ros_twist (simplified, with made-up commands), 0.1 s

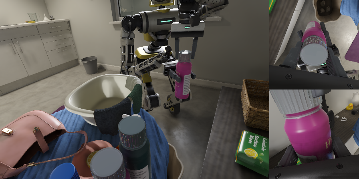R 511 -81 711, 99 7 -12, 7 -100 -1, 58. L 492 -83 801, 0 0 -100, -50 -87 0, 49. Camera 1009 -389 980, -86 15 -49, 22 97 -8

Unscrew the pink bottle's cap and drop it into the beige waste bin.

right_twist: {linear: {x: 0.000, y: 0.000, z: 0.000}, angular: {x: 0.00, y: 0.00, z: 0.00}}
right_gripper: {position: 0.051}
left_twist: {linear: {x: -0.005, y: -0.005, z: 0.003}, angular: {x: -0.01, y: -0.01, z: 1.63}}
left_gripper: {position: 0.042}
